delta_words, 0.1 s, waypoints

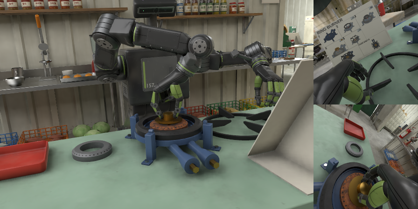R 20 231 778, 1 100 0, -97 1 25, 25, tips 17 24 124, 24 63 125, 6 64 125, -10 42 56, -22 42 51. L 368 251 929, -16 97 -21, -31 15 94, 32, tips 15 -23 124, 21 -71 125, 4 -70 125, -12 -71 121, -27 -73 110. Base. Camera 325, -1 25 97, 100 5 0

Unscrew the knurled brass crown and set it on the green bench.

R right 1 up 2 away 1 ccw 40 close 15t496519494i498491497m499492497r500500500l500500500 L left 1 up 1 tipaway 0 open 1t500500500i500500500m499499500r500499500l500500500 B500500500
